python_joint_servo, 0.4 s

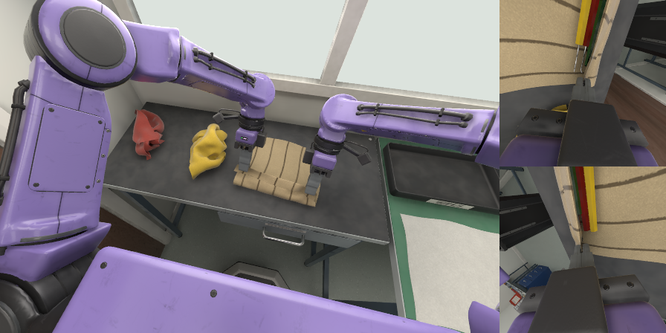R joints 112 29 56 100 -19 -94 -2, 397 -99 842, -47 5 -88, 88 -10 -47, 3. L joints 127 5 31 89 5 -87 -36, 431 98 841, -47 5 -88, -88 10 47, 2. Torso joints 657. Base. Head 12 58. Camera 118 14 1358, 52 11 -85, 21 -98 0
right.servo_j([1.953, 0.513, 0.985, 1.746, -0.332, -1.636, -0.040])
right.gripper.move(0.003)
left.servo_j([2.209, 0.092, 0.549, 1.557, 0.084, -1.522, -0.636])
left.gripper.move(0.002)
torso.move(0.657)
base.move(0.000, 0.000, 0.000)
head.move(0.211, 1.013)

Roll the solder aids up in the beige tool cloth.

right.servo_j([1.895, 0.457, 0.978, 1.592, -0.185, -1.761, -0.079])
right.gripper.move(0.000)
left.servo_j([2.093, 0.043, 0.545, 1.353, 0.215, -1.750, -0.596])
left.gripper.move(0.000)
